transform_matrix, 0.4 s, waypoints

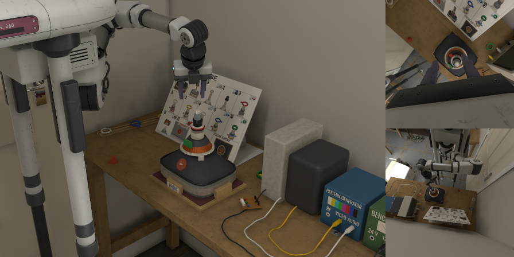R 578 -63 1078, 20 26 -94, 82 -57 1, 55. Base. Camera -332 -1087 1635, 60 67 -44, 75 -67 0
matrix: 0.537 0.820 0.199 0.578 0.777 -0.572 0.263 -0.063 0.329 0.014 -0.944 1.078; gripper: 0.055
base: 0.000 0.000 0.000

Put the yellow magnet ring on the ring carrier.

matrix: 0.638 0.753 0.158 0.629 0.735 -0.658 0.167 0.096 0.229 0.010 -0.973 1.051
